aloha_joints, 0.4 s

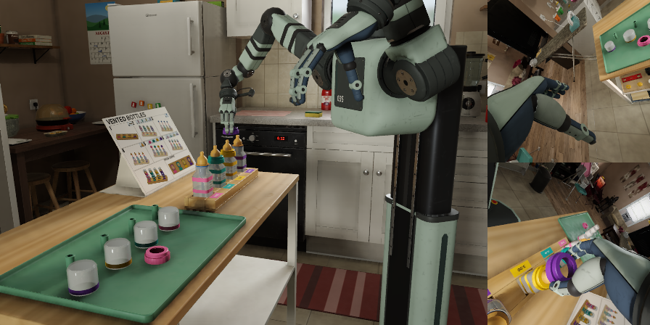R joints 153 47 -56 88 -52 -57 -97, 314 -508 211, 0 0 -100, 35 93 0, 51, tips 13 10 104, 20 73 105, 5 73 105, -8 36 47. L joints 153 -8 -77 119 -69 -18 -21, 386 407 395, 0 0 -100, -100 0 0, 81, tips 13 10 103, 18 -89 104, 3 -90 105, -11 -90 102. Torso joints 791. Base. Camera 667 977 442, -25 -94 -23, -96 26 -1
[2.670, -0.133, -1.339, 2.073, -1.206, -0.314, -0.373, 1.00, 0.013, 0.010, 0.103, 0.018, -0.089, 0.104, 0.003, -0.090, 0.105, -0.011, -0.090, 0.102, 2.669, 0.827, -0.982, 1.535, -0.901, -1.002, -1.696, 0.63, 0.013, 0.010, 0.104, 0.020, 0.073, 0.105, 0.005, 0.073, 0.105, -0.008, 0.036, 0.047, 0.791, 0.000, 0.000, 0.000]

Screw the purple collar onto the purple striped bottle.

[2.668, -0.130, -1.338, 2.070, -1.205, -0.312, -0.373, 1.00, 0.013, 0.010, 0.103, 0.018, -0.089, 0.104, 0.003, -0.090, 0.105, -0.011, -0.090, 0.102, 2.770, 1.065, -1.048, 1.218, -0.923, -1.223, -1.676, 0.44, 0.014, 0.032, 0.101, 0.019, 0.062, 0.104, 0.005, 0.061, 0.103, -0.008, 0.036, 0.047, 0.791, 0.000, 0.000, 0.000]
